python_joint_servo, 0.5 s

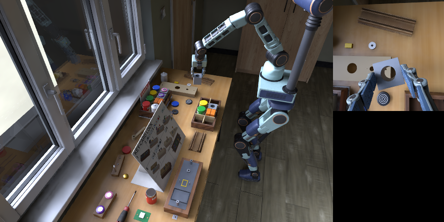R joints -31 31 -16 104 -17 48 103, 520 56 194, 10 -34 -93, -96 -27 0, 55. Torso joints 356. Base. Camera 214 1586 1214, 26 -71 -66, -95 -31 -3
arm.servo_j([-0.535, 0.545, -0.279, 1.807, -0.299, 0.836, 1.800])
arm.gripper.move(0.055)
torso.move(0.356)
base.move(0.000, 0.000, 0.000)

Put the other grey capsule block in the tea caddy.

arm.servo_j([-0.776, 0.461, -0.289, 1.951, -0.258, 0.915, 2.170])
arm.gripper.move(0.051)
